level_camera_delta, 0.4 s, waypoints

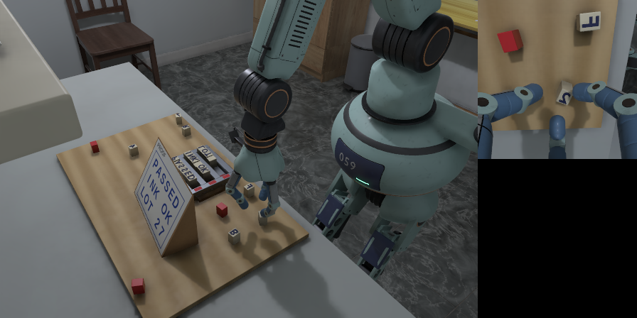R 37 561 559, -1 100 0, 100 1 4, 36, tips 0 -26 146, 23 13 147, -22 13 147. Base. Camera 1429, 0 62 78, 100 0 0

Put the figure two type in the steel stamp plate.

R504506495500485500501t500500500i500500500m500500500 B500500500
